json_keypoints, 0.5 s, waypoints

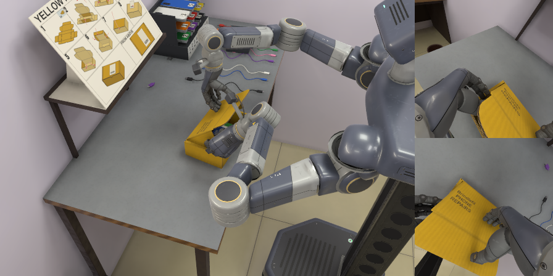R 508 -23 170, -69 3 -72, 72 -3 -69, 81, tips 15 -1 124, 21 95 125, 4 94 125, -12 95 122, -27 93 108. L 499 104 114, 54 -47 -70, -37 -88 30, 5, tips 15 -35 124, 21 -56 125, 5 -54 126, -13 -48 121, -28 -51 109. Base. Camera 140 856 1005, 31 -62 -73, -90 -43 -2
{"right": {"points": [591.2, -26.0, 257.3, 472.0, -21.5, 205.2, 545.0, -24.3, 135.6], "thumb": [14.9, -1.3, 124.3], "index": [20.7, 95.0, 125.4], "middle": [4.4, 94.3, 124.9], "ring": [-12.4, 95.4, 121.7], "little": [-27.4, 93.3, 107.7]}, "left": {"points": [433.5, 159.6, 198.2, 494.1, 92.7, 118.2, 503.3, 114.7, 110.7], "thumb": [15.3, -35.1, 124.3], "index": [21.4, -56.0, 125.4], "middle": [4.7, -54.2, 125.5], "ring": [-12.5, -47.7, 121.3], "little": [-27.8, -50.8, 109.5]}, "base": [0.0, 0.0, 0.000]}

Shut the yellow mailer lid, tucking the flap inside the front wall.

{"right": {"points": [591.2, -26.2, 256.5, 471.6, -21.5, 204.9, 545.0, -24.2, 134.7], "thumb": [14.6, -1.0, 124.3], "middle": [4.8, 95.8, 125.1], "ring": [-12.3, 94.9, 121.5], "little": [-28.2, 95.4, 106.6]}, "left": {"points": [434.0, 159.7, 198.4, 483.7, 66.9, 127.3, 514.6, 140.4, 102.1], "thumb": [15.2, -2.6, 124.4], "index": [20.9, -88.6, 125.4], "middle": [4.7, -89.0, 125.4], "ring": [-12.0, -94.1, 120.1], "little": [-28.2, -87.3, 109.4]}, "base": [0.0, 0.2, 0.000]}
